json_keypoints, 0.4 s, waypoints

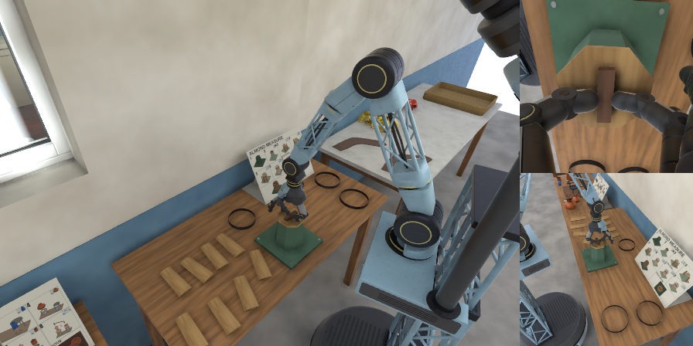R 521 -44 164, 0 0 -100, 96 -28 0, 13, tips 0 -21 157, 30 95 176, 0 16 160, -30 95 177. Base. Camera 166 912 1130, 38 -71 -59, -88 -48 2
{"arm": {"points": [521.7, -43.5, 284.2, 505.7, -39.3, 164.2, 537.3, -48.4, 164.1], "thumb": [0.0, -20.6, 157.5], "index": [30.3, 95.2, 175.6], "middle": [0.0, 15.6, 160.0], "ring": [-30.3, 94.9, 176.7]}, "base": [0.0, 0.0, 0.000]}

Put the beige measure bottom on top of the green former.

{"arm": {"points": [521.4, -43.0, 277.8, 505.1, -38.7, 157.8, 537.7, -48.1, 157.8], "thumb": [0.0, -21.7, 157.4], "index": [30.3, 95.4, 175.4], "middle": [0.0, 16.0, 160.2], "ring": [-30.3, 95.2, 176.0]}}
